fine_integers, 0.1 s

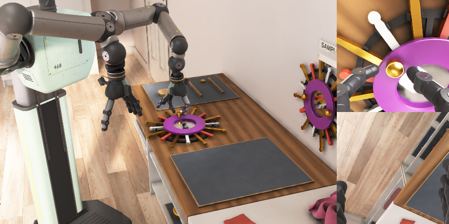R 480 -74 269, 0 0 -100, 0 100 0, 126, tips 0 -75 145, 23 74 147, 0 74 147, -23 74 147. L 327 432 53, 1 -1 -100, 100 7 1, 38, tips 0 29 145, 23 -101 130, 0 -27 147, -23 -102 130. Base. Camera 1490 -1001 939, -59 68 -43, 77 63 -4
47951,-7419,26868,-8,-31390,41,12610,0,-7531,14509,2303,7363,14674,0,7363,14674,-2303,7363,14674,32699,43199,5309,21329,22884,72,3765,0,2856,14510,2303,-10140,12988,0,-2679,14698,-2303,-10177,12971,0,0,0

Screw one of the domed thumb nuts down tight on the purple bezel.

47925,-7407,26879,-6,-31401,26,12610,0,-7528,14510,2303,7360,14675,0,7360,14675,-2303,7360,14675,32728,43151,5407,15181,27406,-29,3746,0,2922,14507,2303,-10212,12906,0,-2665,14705,-2303,-10251,12889,-2,4,1
